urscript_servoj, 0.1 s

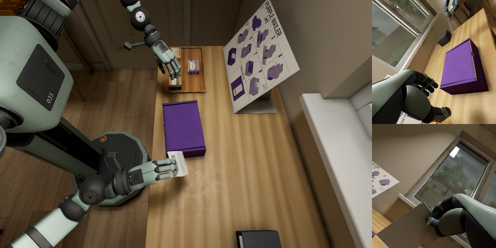R joints 47 80 92 137 -49 28 -120, 486 -223 976, 77 31 -56, 59 -1 81, 0, tips 15 40 101, 18 47 105, 4 48 105, -11 43 102. L joints 128 61 51 128 30 6 -70, 461 145 947, 13 -14 -98, -70 68 -19, 43, tips 12 -12 105, 18 -67 105, 3 -68 105, -11 -68 102. Torso joints 685. Base. Camera 526 -364 1476, 0 48 -88, 100 -1 0
servoj([0.8259, 1.3929, 1.6056, 2.3942, -0.8469, 0.4827, -2.0858]) # right
rq_move(255) # right
set_thumb([0.015, 0.040, 0.101]) # right
set_index([0.018, 0.047, 0.105]) # right
set_middle([0.004, 0.048, 0.105]) # right
set_ring([-0.011, 0.043, 0.102]) # right
servoj([2.2274, 1.0600, 0.8861, 2.2378, 0.5155, 0.1093, -1.2163]) # left
rq_move(119) # left
set_thumb([0.012, -0.012, 0.105]) # left
set_index([0.018, -0.067, 0.105]) # left
set_middle([0.003, -0.068, 0.105]) # left
set_ring([-0.011, -0.068, 0.102]) # left
set_torso([0.685])
set_base([0.000, 0.000, 0.0000])

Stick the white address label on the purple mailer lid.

servoj([0.8272, 1.3909, 1.6065, 2.3968, -0.8465, 0.4863, -2.0884]) # right
set_thumb([0.015, 0.050, 0.096]) # right
set_index([0.017, 0.036, 0.100]) # right
set_middle([0.004, 0.044, 0.103]) # right
servoj([2.2288, 1.0647, 0.8853, 2.2399, 0.5160, 0.1086, -1.2186]) # left
rq_move(118) # left
set_thumb([0.013, -0.012, 0.105]) # left
set_index([0.018, -0.068, 0.105]) # left
set_base([-0.001, 0.004, -0.0071])
